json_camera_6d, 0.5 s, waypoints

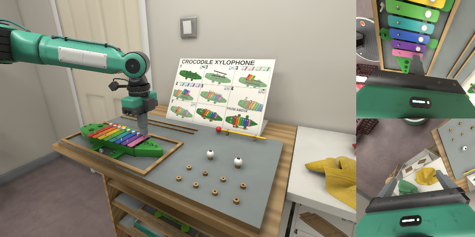R 319 -37 215, 4 93 36, -57 -28 77, 110. L -111 40 629, 4 93 36, 53 -33 78, 0. Base. Camera 336, -4 -93 -36
{"right": {"position": [0.319, -0.037, 0.215], "rotation": [-0.818, 0.234, -0.525, -0.574, -0.276, 0.771], "gripper": 0.110}, "left": {"position": [-0.111, 0.040, 0.629], "rotation": [-0.846, -0.160, 0.509, 0.532, -0.326, 0.781], "gripper": 0.000}, "base": [0.000, 0.000, 0.000]}

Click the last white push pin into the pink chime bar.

{"right": {"position": [0.319, -0.037, 0.215], "rotation": [-0.818, 0.234, -0.525, -0.574, -0.276, 0.771], "gripper": 0.110}, "left": {"position": [-0.112, 0.050, 0.632], "rotation": [-0.846, -0.160, 0.509, 0.532, -0.327, 0.781], "gripper": 0.000}, "base": [0.000, 0.000, 0.000]}
